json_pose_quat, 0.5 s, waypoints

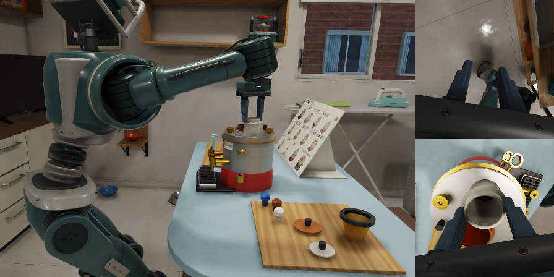R 484 -202 253, 0 0 -100, -100 7 0, 52. L 402 401 192, 0 0 -100, 35 -94 0, 34. Base. Camera -229 -949 428, 56 79 -24, 82 -58 2
{"right": {"position": [0.484, -0.202, 0.253], "rotation": [0.001, -0.682, 0.731, 0.000], "gripper": 0.052}, "left": {"position": [0.402, 0.401, 0.192], "rotation": [0.002, 0.984, 0.179, 0.001], "gripper": 0.034}, "base": [0.000, 0.000, 0.000]}

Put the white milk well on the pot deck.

{"right": {"position": [0.484, -0.201, 0.210], "rotation": [-0.002, -0.682, 0.731, -0.001], "gripper": 0.048}}
